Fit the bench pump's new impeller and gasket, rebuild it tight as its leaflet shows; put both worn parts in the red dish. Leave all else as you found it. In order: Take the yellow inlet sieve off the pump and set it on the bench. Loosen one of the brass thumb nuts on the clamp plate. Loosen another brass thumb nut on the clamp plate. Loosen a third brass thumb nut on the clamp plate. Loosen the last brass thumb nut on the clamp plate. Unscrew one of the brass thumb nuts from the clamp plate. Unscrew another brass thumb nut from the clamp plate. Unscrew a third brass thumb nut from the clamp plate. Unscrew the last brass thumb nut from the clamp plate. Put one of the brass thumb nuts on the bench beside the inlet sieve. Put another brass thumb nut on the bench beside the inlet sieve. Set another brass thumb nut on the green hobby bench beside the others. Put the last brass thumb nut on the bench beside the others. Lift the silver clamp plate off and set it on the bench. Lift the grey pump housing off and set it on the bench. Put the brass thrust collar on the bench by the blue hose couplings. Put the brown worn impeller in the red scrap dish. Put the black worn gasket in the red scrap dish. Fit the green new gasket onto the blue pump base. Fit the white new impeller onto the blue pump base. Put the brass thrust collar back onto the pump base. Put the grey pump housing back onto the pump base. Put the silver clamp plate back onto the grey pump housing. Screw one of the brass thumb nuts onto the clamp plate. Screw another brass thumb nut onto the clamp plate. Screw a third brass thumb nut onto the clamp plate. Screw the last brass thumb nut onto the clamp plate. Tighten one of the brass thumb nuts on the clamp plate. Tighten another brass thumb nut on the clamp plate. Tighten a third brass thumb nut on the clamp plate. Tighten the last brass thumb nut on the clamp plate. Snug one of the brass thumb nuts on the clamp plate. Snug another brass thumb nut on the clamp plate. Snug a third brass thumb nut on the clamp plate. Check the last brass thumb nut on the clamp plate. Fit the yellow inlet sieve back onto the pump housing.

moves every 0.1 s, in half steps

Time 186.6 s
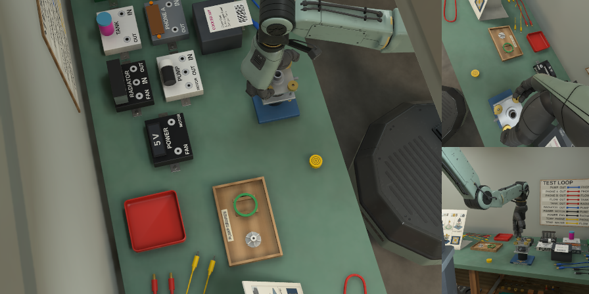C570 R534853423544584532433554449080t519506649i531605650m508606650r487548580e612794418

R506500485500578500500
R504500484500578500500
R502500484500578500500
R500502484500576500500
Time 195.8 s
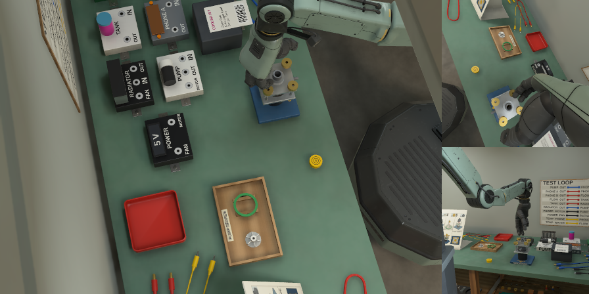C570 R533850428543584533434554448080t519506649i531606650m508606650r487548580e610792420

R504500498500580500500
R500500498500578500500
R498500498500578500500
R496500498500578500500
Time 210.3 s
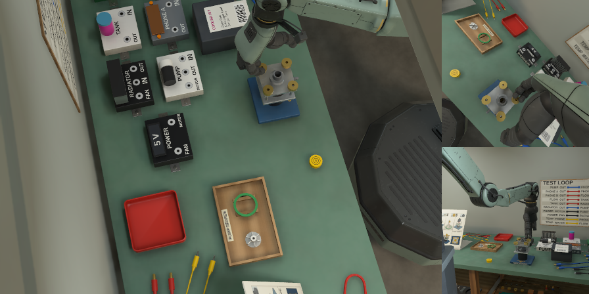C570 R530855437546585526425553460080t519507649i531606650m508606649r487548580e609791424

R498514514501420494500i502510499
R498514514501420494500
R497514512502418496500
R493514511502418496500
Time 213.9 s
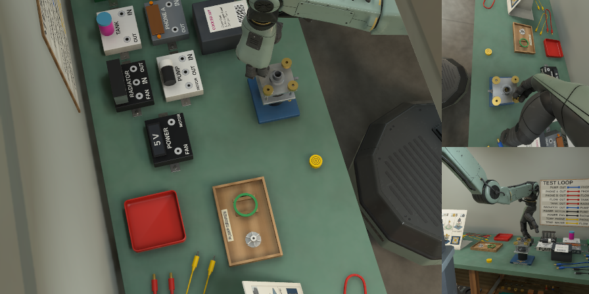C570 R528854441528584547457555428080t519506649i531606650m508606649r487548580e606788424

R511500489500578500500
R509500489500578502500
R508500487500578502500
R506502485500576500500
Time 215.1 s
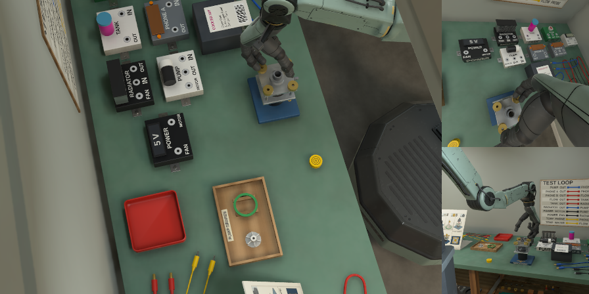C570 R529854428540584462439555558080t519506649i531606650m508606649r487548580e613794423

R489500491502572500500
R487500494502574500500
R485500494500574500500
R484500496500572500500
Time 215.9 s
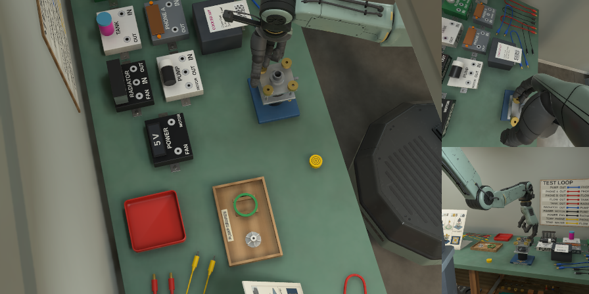C570 R520854427482584449527554579080t519506649i531606650m508606649r487548580e612794421

R489500507500572500500
R489500509500574500500
R489500511500576500500
R491498511500576500500
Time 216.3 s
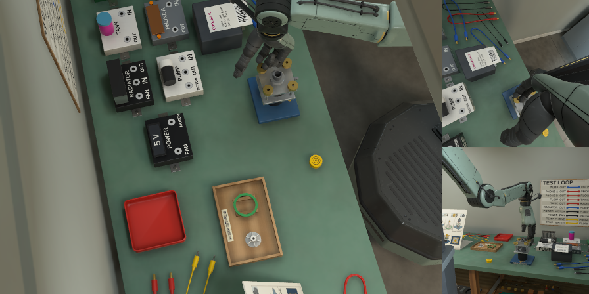C570 R517854430457584467566555551080t519506649i531606650m508606649r487548580e610792420

R494500513500576500500
R496500516500576500500
R496502514500566500500
R499510508500536500500
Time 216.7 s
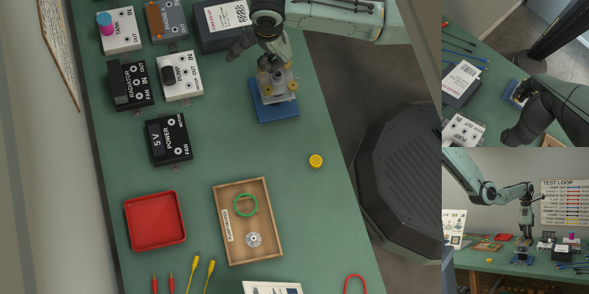C570 R515854434446584493583555512080t519506649i530606650m508606649r487548580e607789420

R502516500500500500500
R503514492500460500500
R502512486500432500500
R502512484500424500500i501504500
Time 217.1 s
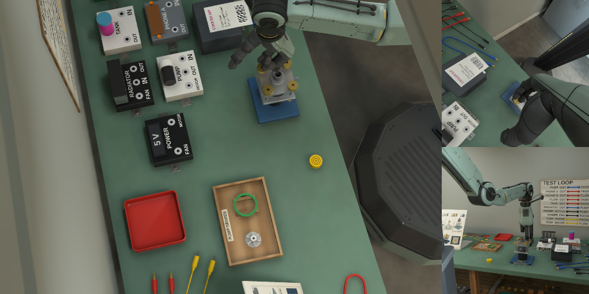C570 R516855431452584476575554538078t519506649i530602650m508605649r487548580e608790420

R504510484500422500500i501505500
R506510485498420502500m500502501
R510510487498420502500i502506500
R511510489498422502500i502507500
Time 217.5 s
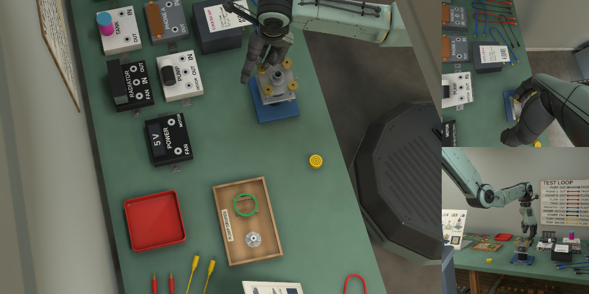C570 R519855428474584453541554574078t519507649i530603650m508604650r487548580e610792420

R513510489498422500500
R513510491498422500500i502508500m500503500
R515512494498422502500i502508500
R517512496498424502500i502509500
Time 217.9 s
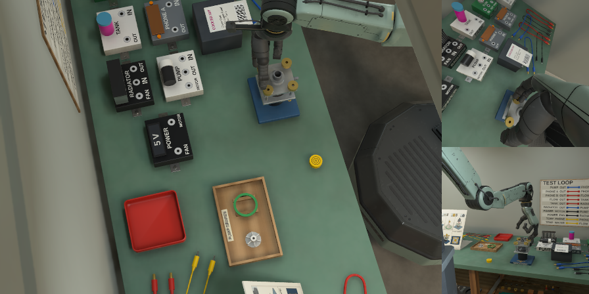C570 R523855426504585447494553584078t519507649i530603650m508605650r487548580e612794421

R516512498498424500500
R516512502498424498500i502509500m501502500
R516512504496424498500i502509500
R516512504496424498500i502510500
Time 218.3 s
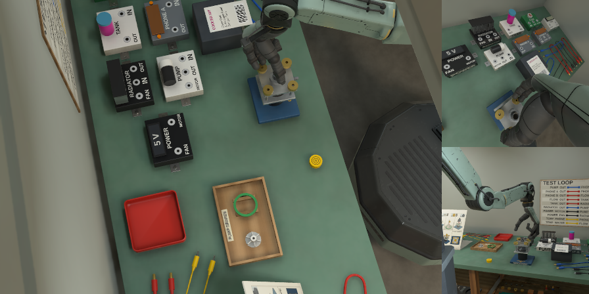C570 R527855428532585458449553568080t519507649i531604650m509607650r487548580e613794422

R515512506496422498500
R515512508496422498500m499500500
R513514510498422498500i502510499m499499500
R511514511498420496500i502510499
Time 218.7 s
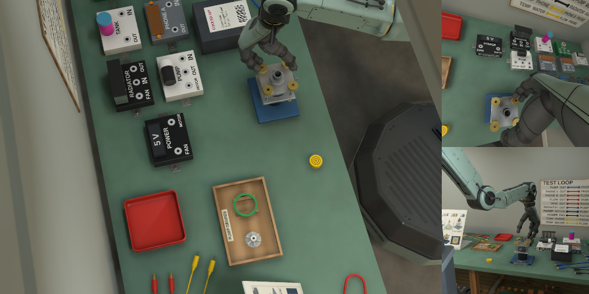C570 R530854431550585483420553529080t519507649i531604650m508607650r487548580e612794423

R511514511498422496500i502511499m500499500
R511514513498422496500
R508514515499422494500
R504514515501422494500i502511499
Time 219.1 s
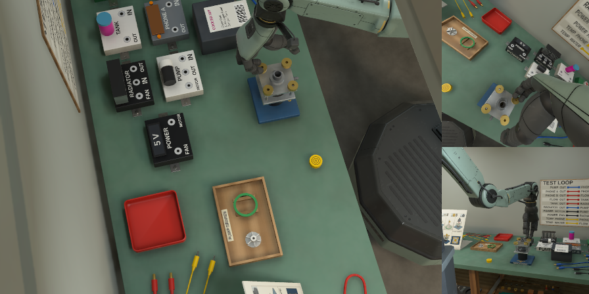C570 R531854435551585514418553480080t519507649i531606650m508606650r487548580e610792424

R504514515501420494500
R502514514501420494500
R498516516501420494500
R498516516503420494500
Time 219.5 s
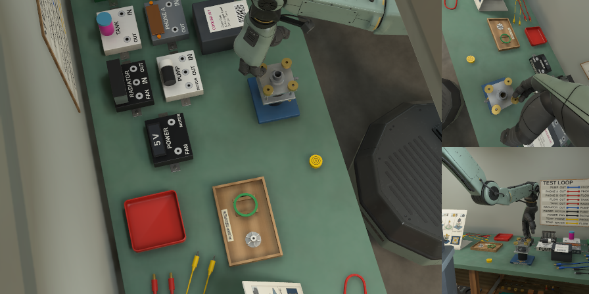C570 R528854439534585541444553436081t519507649i532607650m508606650r487548580e607789425

R496516514503420494500i501509499
R493516511503418494500i501508499
R491516511504418496500i501507499
R491516509504420496500
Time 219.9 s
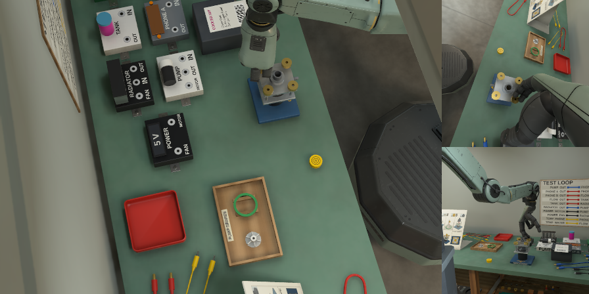C570 R525854441504585553491553416082t519507649i531608650m508606650r487548580e605787424

R489516507504420496500
R487516507504420498500i501505499
R488516503506418499500
R486516500506418499500i500504500
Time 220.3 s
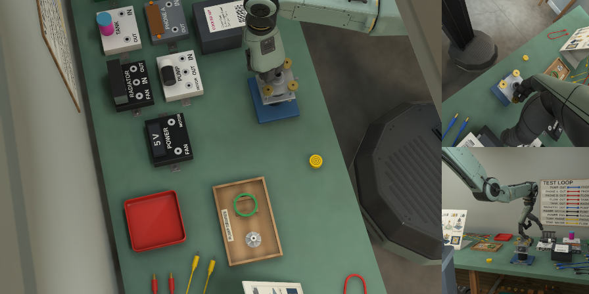C570 R520854441473585546541553426082t519506649i531608649m508606650r487548580e603786423

R486514498506420501500
R486514496506420501500i500503501
R487516494504418500500i501502501
R488510497504438502500i501502501
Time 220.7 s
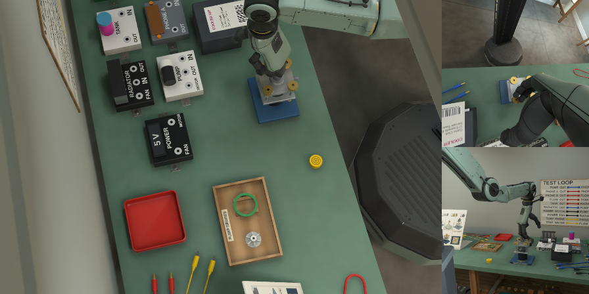C570 R517854438453585524576553461081t519506649i530607650m508606650r487548580e603786422

R492498501504470502500
R496494502i501502500
Ri501500500
Ri500497500
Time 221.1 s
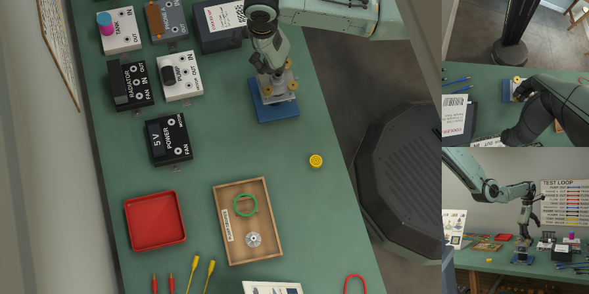C570 R516853438451584521578554467082t519506649i531609650m508606650r487548580e604787422

Ri500496500
Ri499497500
R502502502500518502500
R505502509500550502500
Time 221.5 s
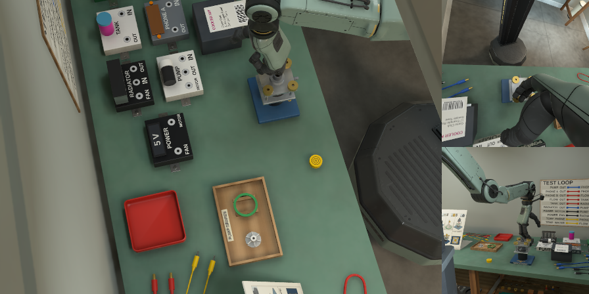C570 R517853439452584527573555459080t519506649i531606650m508606650r487548580e605787421

R509502511500572500500
R513502510500578500500
R515500508500578500500
R515500508500578500500
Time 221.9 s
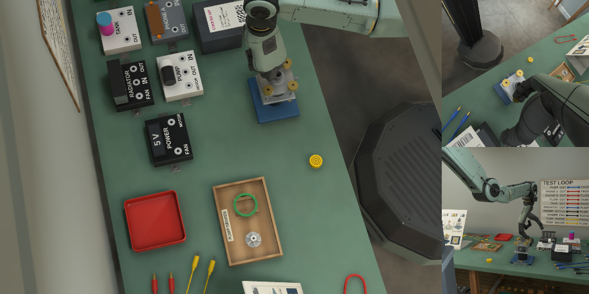C570 R521854442476584549537555425080t519506649i530606650m508606650r487548580e604786423

R514500504500578500500
R514500500500578500500
R516500498500578502500
R517500496500578502500
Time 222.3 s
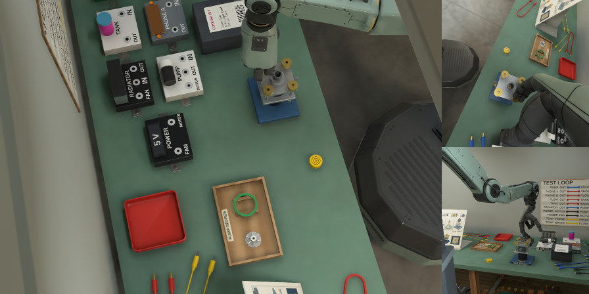C570 R525854442504583555494555417080t519506649i530606650m508606650r487548580e604787424

R515500494500578500500
R515500494500578500500
R513500491500578500500
R512500487500578500500
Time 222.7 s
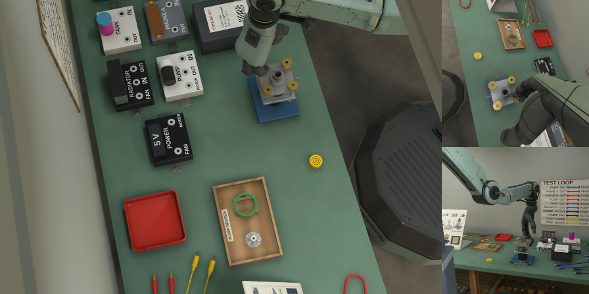C570 R530854440538584540442555440080t519506649i530606650m508606650r487548580e606789425

R508500487500578502500
R508502487500578502500
R506500485500576500500
R502500484500576500500
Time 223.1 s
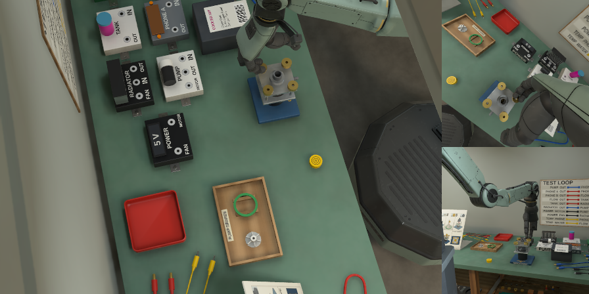C570 R532853435553584511418554483080t519506649i530606650m508606650r487548580e609791424

R498500484500576500500
R498500484500574500500
R496500485500574500500
R493500487500576500500
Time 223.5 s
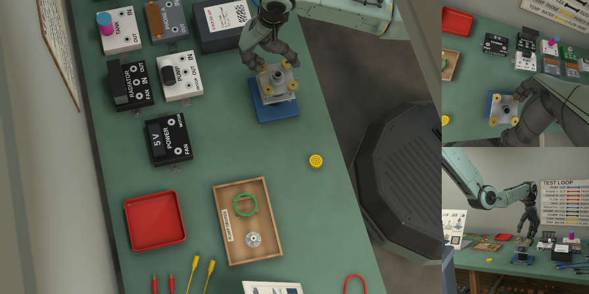C570 R531854430551584480422555531080t519506649i530606650m508606650r487548580e612793424

R491500487500576500500
R491500487500576500500
R489500491500574500500
R487500494502572500500
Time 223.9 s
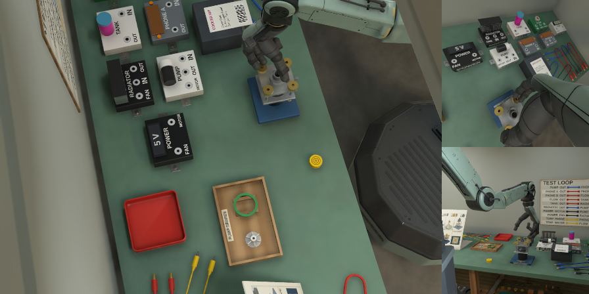C570 R528854427531584455453554569080t519506649i530606650m508606650r487548580e613794422

R487500494502572500500
R487500494500574500500
R484500498500574500500
R484500500500572500500
